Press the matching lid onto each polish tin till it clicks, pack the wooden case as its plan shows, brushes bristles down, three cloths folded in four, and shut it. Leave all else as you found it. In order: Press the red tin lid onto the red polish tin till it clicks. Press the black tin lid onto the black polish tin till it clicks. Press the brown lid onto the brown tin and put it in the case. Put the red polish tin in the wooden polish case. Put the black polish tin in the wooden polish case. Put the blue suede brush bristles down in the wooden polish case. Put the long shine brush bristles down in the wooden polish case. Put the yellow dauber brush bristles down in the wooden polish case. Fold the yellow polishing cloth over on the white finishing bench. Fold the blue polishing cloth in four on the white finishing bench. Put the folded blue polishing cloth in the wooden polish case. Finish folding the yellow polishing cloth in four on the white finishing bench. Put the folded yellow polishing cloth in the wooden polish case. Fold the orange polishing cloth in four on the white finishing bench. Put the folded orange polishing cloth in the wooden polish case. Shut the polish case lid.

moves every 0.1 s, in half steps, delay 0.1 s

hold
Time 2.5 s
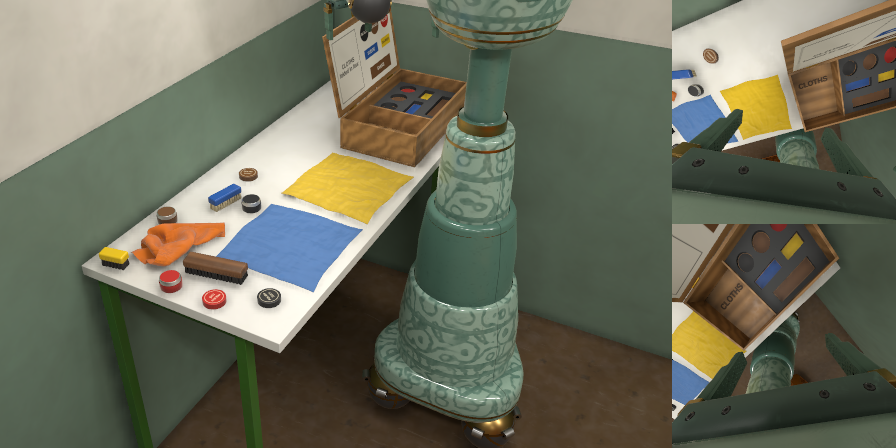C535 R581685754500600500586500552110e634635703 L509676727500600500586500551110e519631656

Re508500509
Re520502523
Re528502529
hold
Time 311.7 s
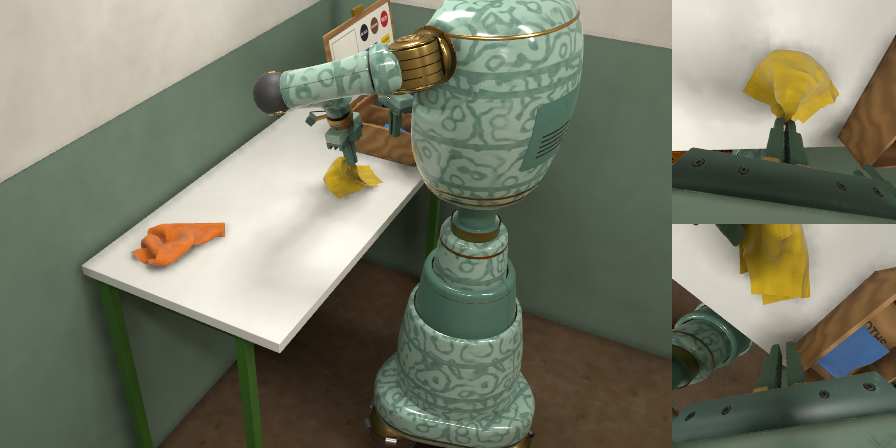C535 R539741700500600500457500590008e598694742 L511749678525596511550477583004e467668612

R479546466500526500500 L493504496508502488500
R480552467500526500500 L492504494508500488500
R480552467500524500492 L492504494506500490500
R481546470500522500500 L493502496506502490500
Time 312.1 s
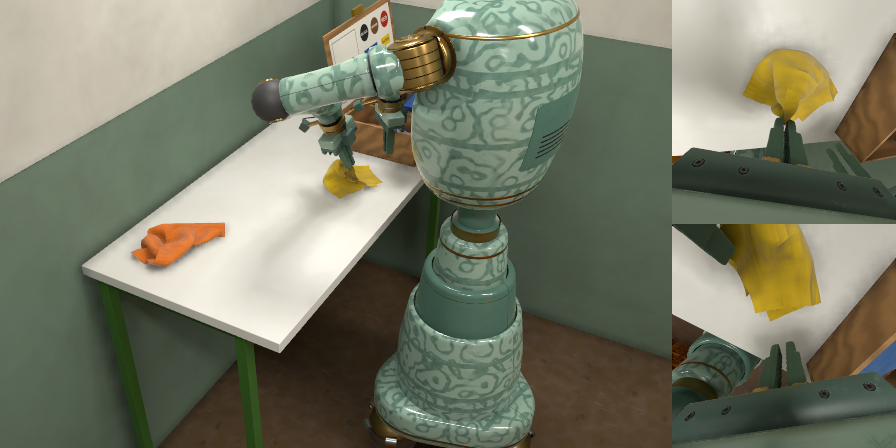C535 R534753693501600500477500597000e594700734 L509750677534593516549468581004e467669607

R484540476500520503500 L494502498505502491500
R489528482500514503500 L494502498504500493500
R493518489500508500500 L497502497501500496500
R498508496500504500500
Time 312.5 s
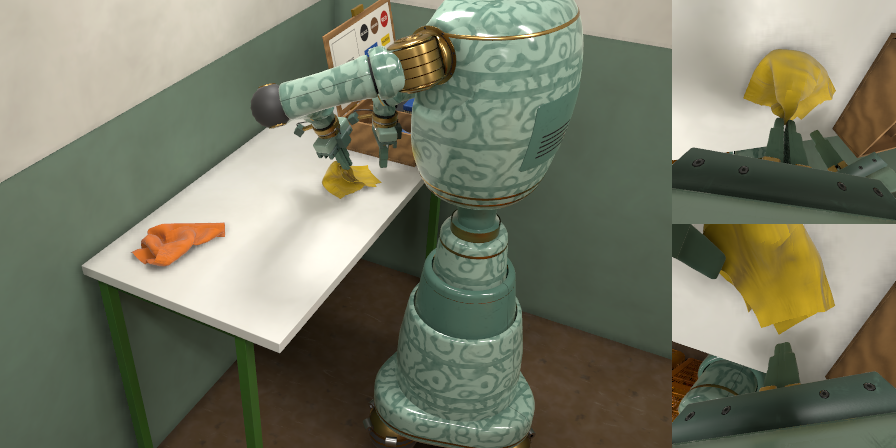C535 R532758690500600500486500599000e593703729 L508750677538591518548464580004e467670604

hold
hold
hold
R498506499
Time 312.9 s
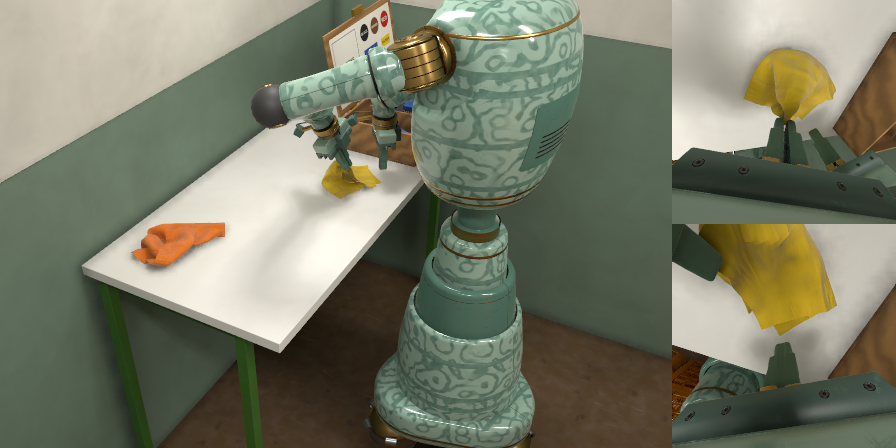C535 R532758689500600500486500599000e593703729 L508750677538591518548464580004e467670604

R497516497
R496530499
R496538499
R496534499
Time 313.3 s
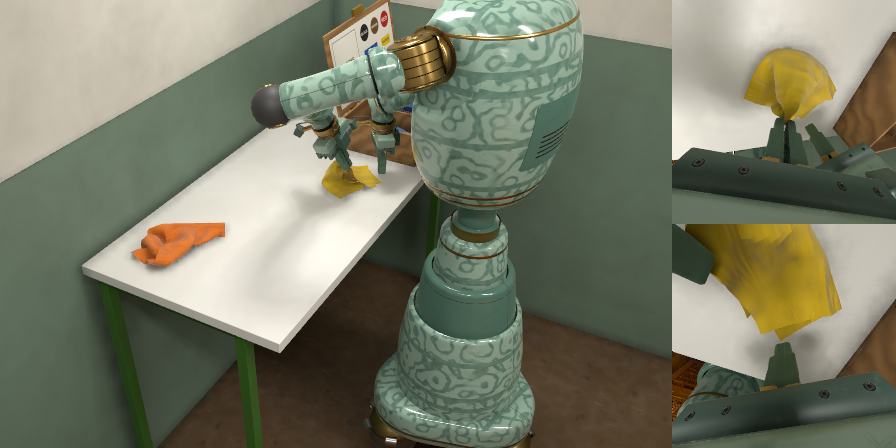C535 R531764689500600500486500599000e593705726 L508750677538591518548464580004e467670604

R497522497
R498510499
hold
hold
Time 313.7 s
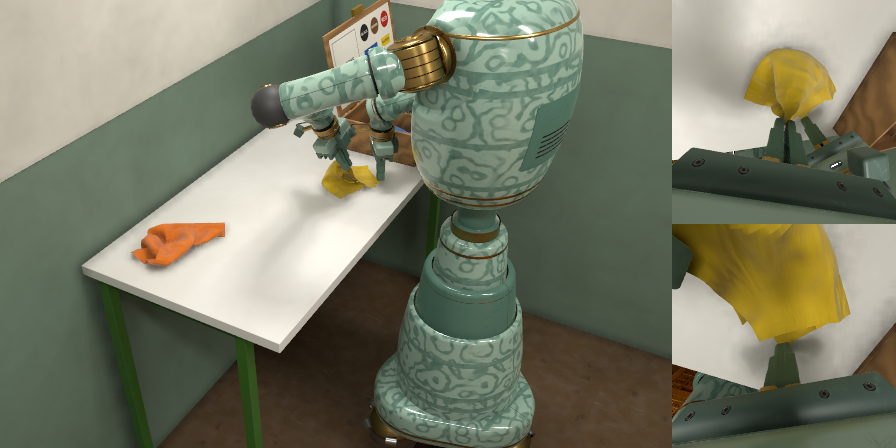C535 R530767689500600500486500599000e593705725 L508750677538591518548464580004e467670604

hold
R500500500
R500504500
R500508500
R500510500
R500510500
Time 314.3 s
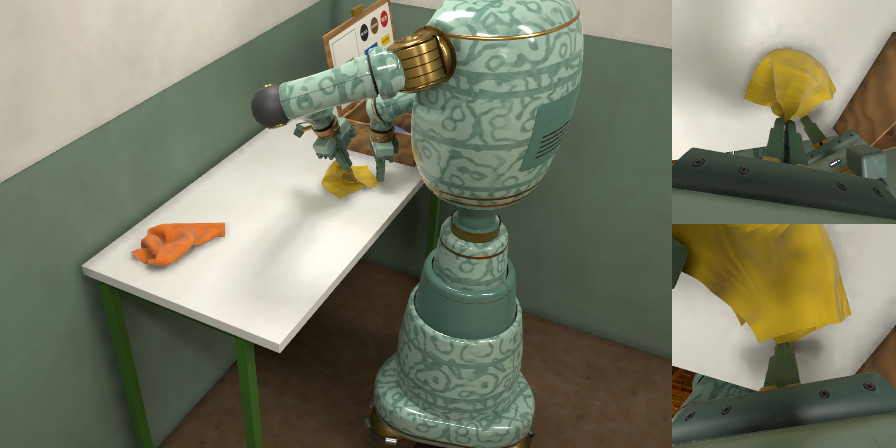C535 R530768689500600500486500599000e593706725 L508750677538591518548464580004e467670604

R501510498
R501510498
hold
hold
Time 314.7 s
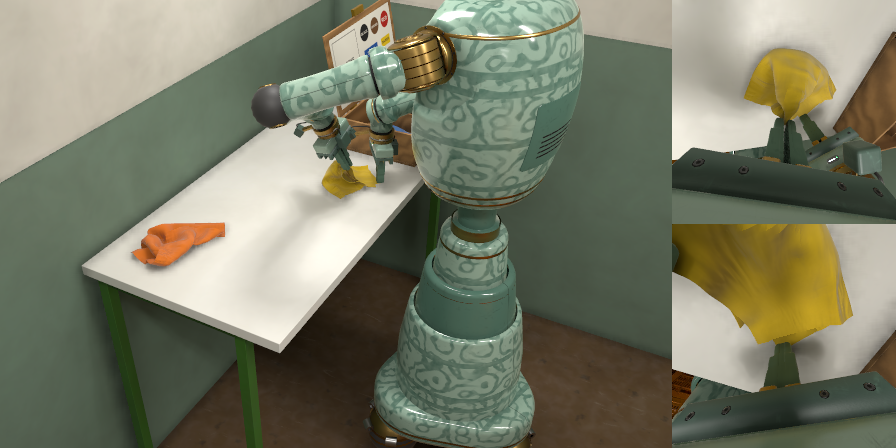C535 R530769689499600500486500599000e593706724 L509750677538591518548464580004e467670604

hold
R503508500
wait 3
L497498500500500500496
L494498498
L490496497
L488496495501500498509
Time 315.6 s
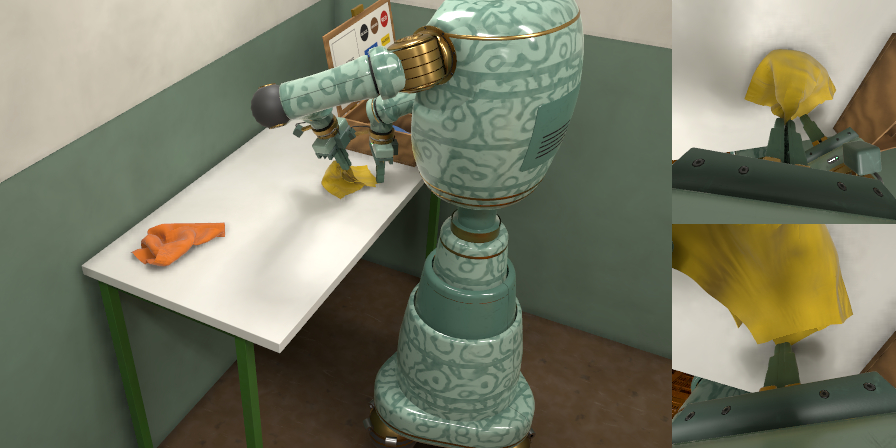C535 R530769689499600500486500599000e593706724 L507750676538591518548464580003e467670604

L488498495
L490498494500500500509
L490498494
L488498495
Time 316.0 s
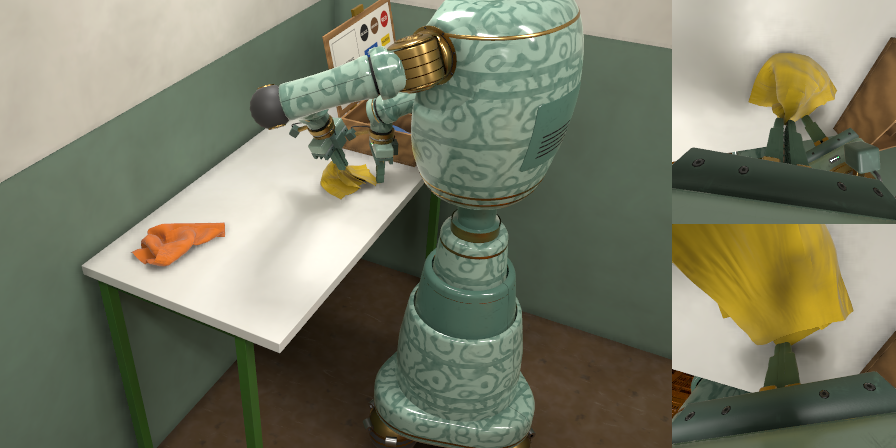C535 R530769689499600500486500599000e593706724 L505749675538591518548464580004e466669602

L488498495
L488496495
L488496495
L488496495
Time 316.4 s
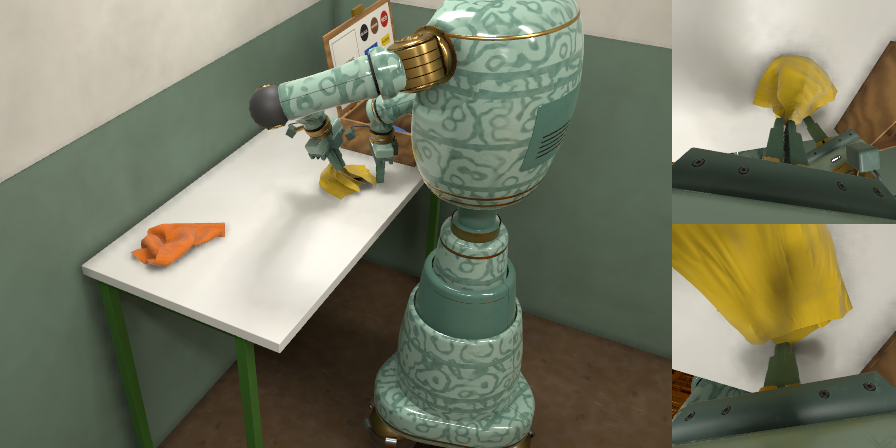C535 R530769689499600500486500599000e593706724 L503749674539590518548464580004e466669600

L487498494
L487498494
L488496495
L488496495
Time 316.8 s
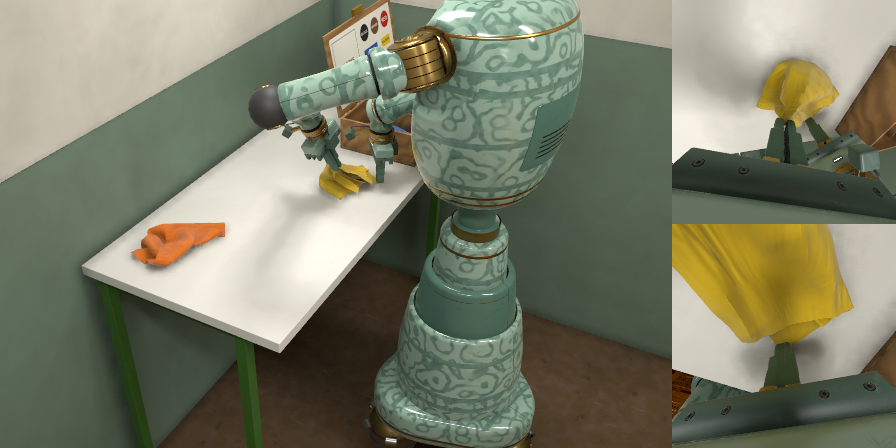C535 R530769689499600500486500599000e593706724 L500748673538591518548464580003e466668599

L488496495
L490498497
L490498497
L491498495
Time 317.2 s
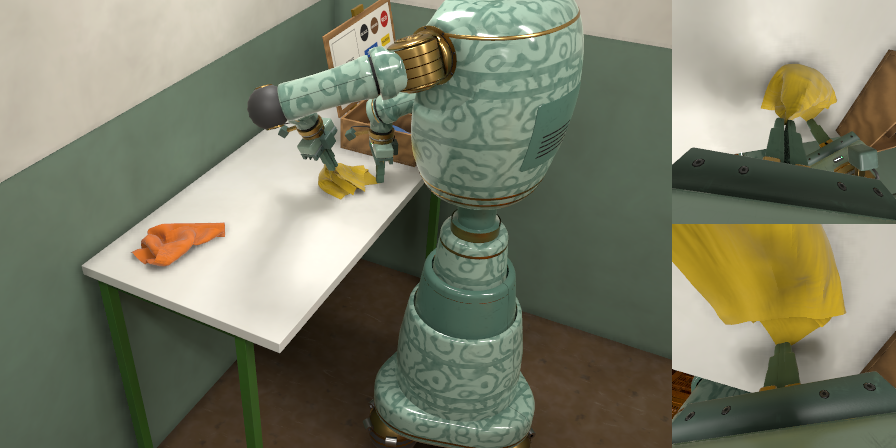C535 R530769689499600500486500599000e593706724 L498748672538591518548464580003e466668598

L494498498
hold
hold
hold
L500498500500500500490
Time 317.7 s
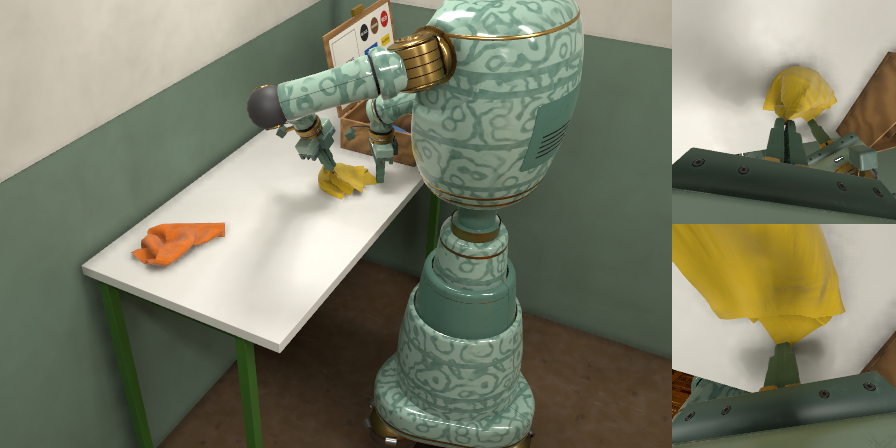C535 R530769689499600500486500599000e593706724 L498748672538591518548464580003e466668597

L497498500499500502500
L496496499
L493494499499500504500
L490494499498500506500
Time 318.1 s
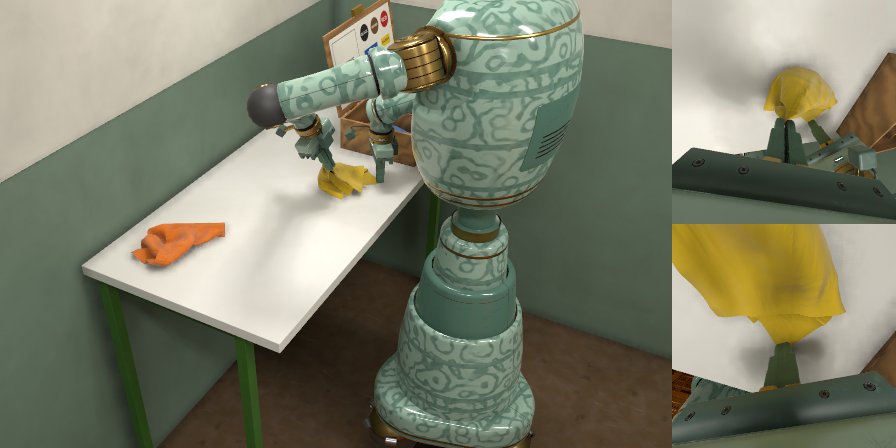C535 R530769689499600500486500599000e593706724 L497747672537591517548465580002e465667597

L490494499498500506500
L490492499496500505500
L490492499496500505500
L490492499499500504500
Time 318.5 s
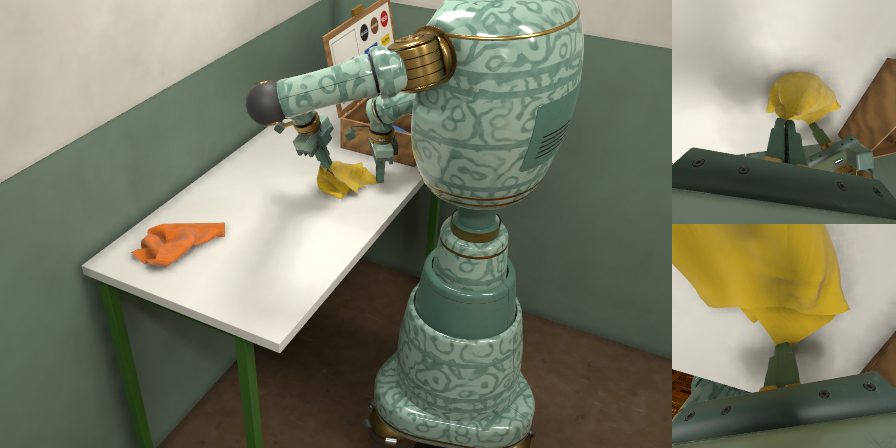C535 R530769689499600500486500599000e593706724 L494746672533593515550469581002e465665598

L490492499499500504500
L490492499498500506500
L490494499496500505500
L490492499498500506500
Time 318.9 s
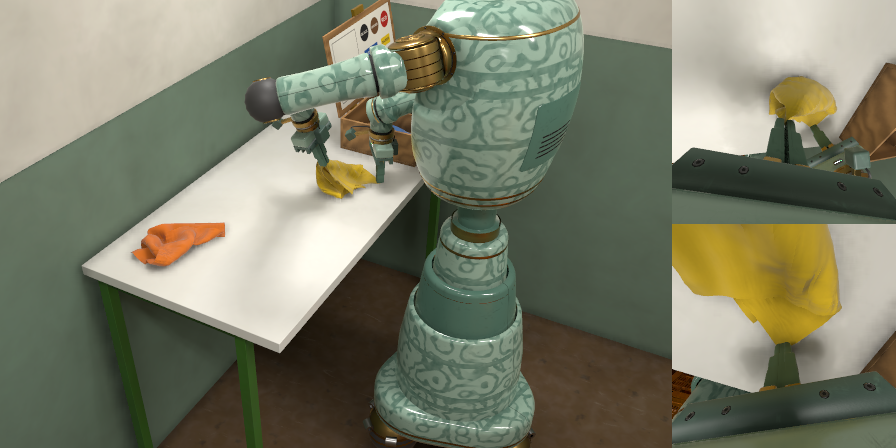C535 R530769689499600500486500599000e593706724 L492744671530594514551472582002e465664598

L488492498498500506500
L488492498498500506500
L490494499496500505500
L490492499496500505500
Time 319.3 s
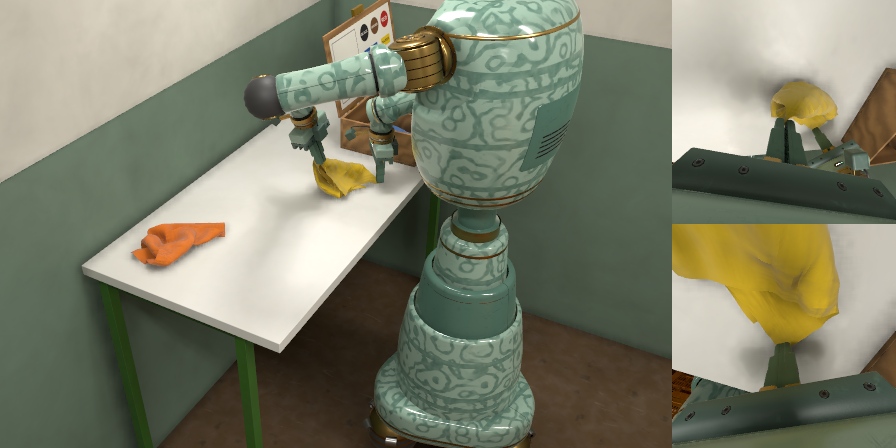C535 R530769689499600500486500599000e593706724 L490743671526596512551476582002e464662599

L490492499498500506500
L490492499
L490492499499500504500
L489492501498500506500
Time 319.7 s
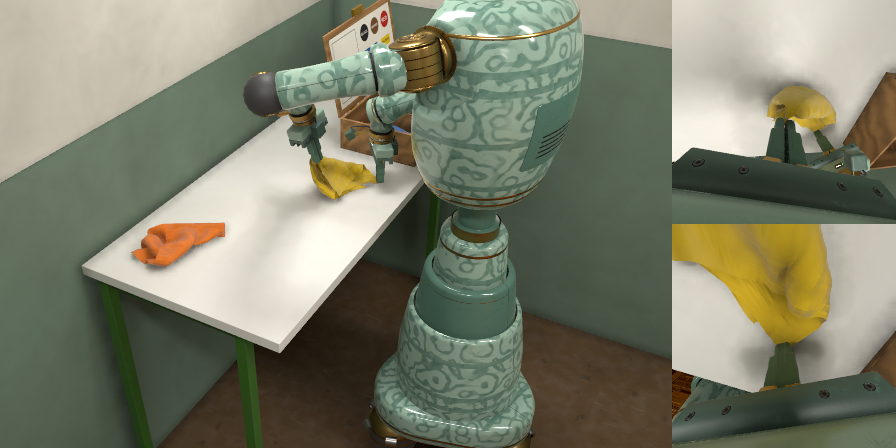C535 R530769689499600500486500599000e593706724 L488741671523597511552478582002e464661599

L490492499498500506500
L490492499496500505500
L491494498496500505500
L493496499
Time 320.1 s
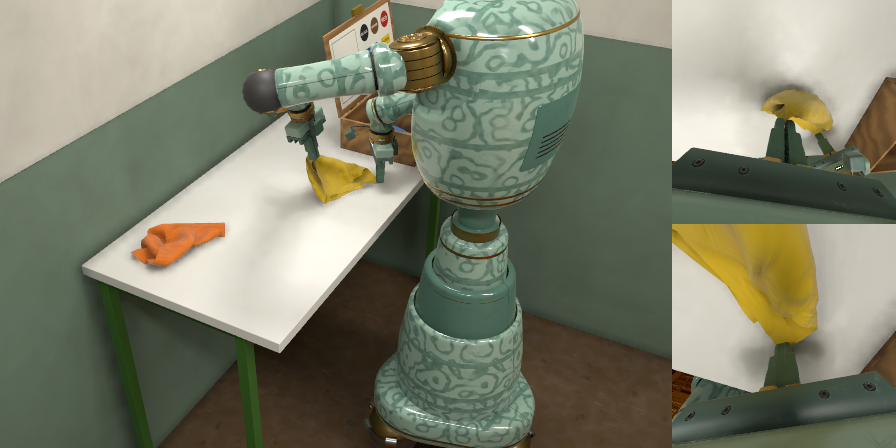C535 R530769689499600500486500599000e593706724 L486740671520598509553482583002e463659600

L494496500
L497498500499500502500
hold
L500500500
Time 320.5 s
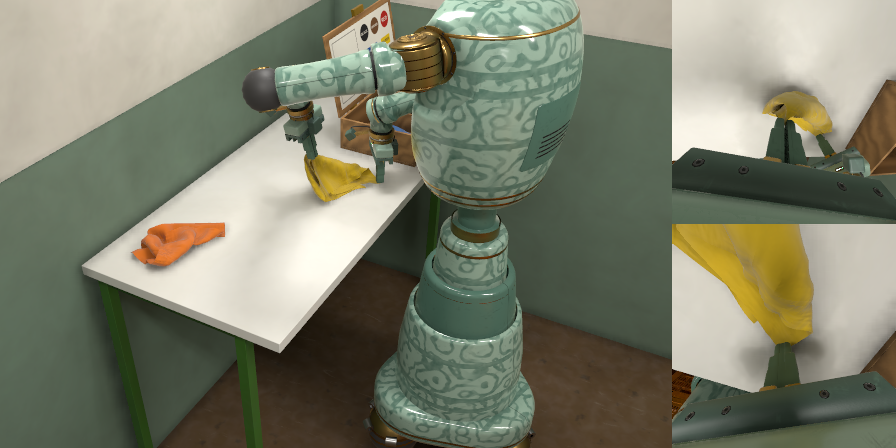C535 R530769689499600500486500599000e593706724 L485739671519598508553483583002e463659600

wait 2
R500500500
R503500500
R500494500
R500486500498500499516
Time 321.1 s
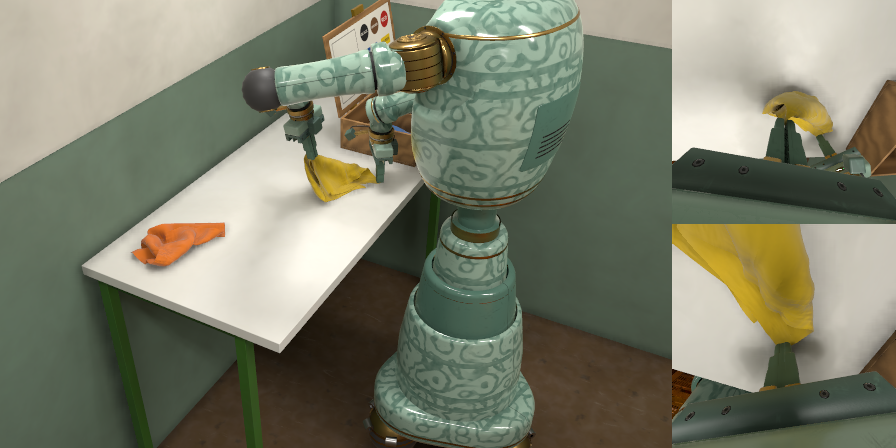C535 R530768689500600500486500599000e593706725 L485739671519598508553483583002e463659600

R494480500500510500500
R490480499500520500514
R488484498500522500500
R490486499500520500504
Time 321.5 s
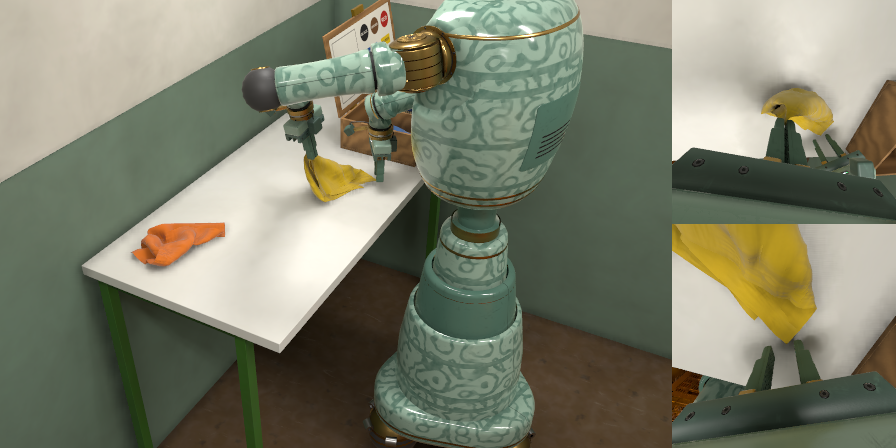C535 R528765689500600500497500600030e592705725 L485739671519598508553483583002e463659600

R493490499500516500500
R496494499500510500500
hold
hold
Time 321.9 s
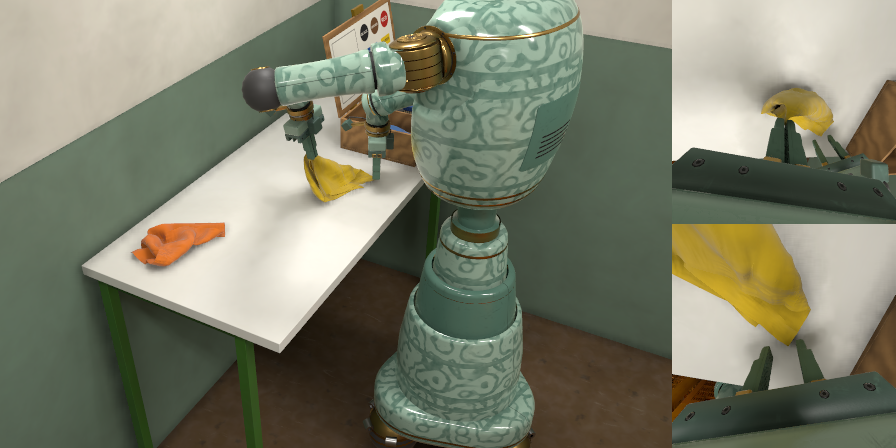C535 R527763689500600500505500600034e591705724 L485739671519598508553483583002e463659600

hold
R496502502500502500500
R492506503500506500497
R485512508501512498500
R481516510501514498500
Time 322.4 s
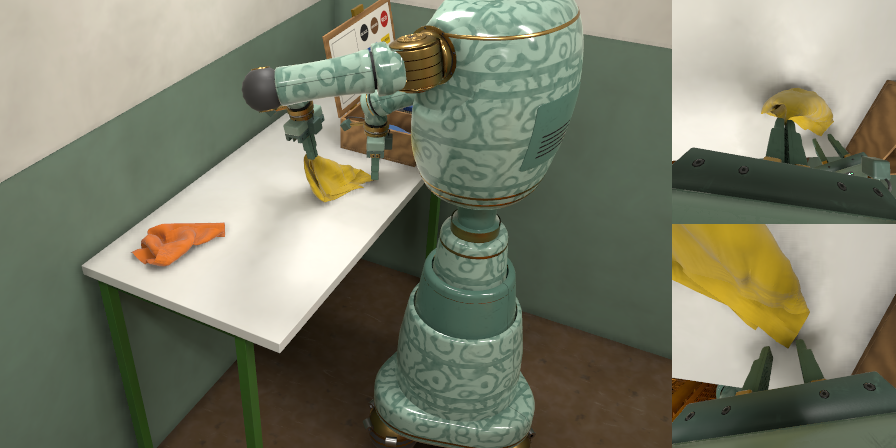C535 R526764689500600500508500600031e589705723 L485739671519598508553483583002e463659600

R484514510500512500500
R488508505499508502500
hold
hold
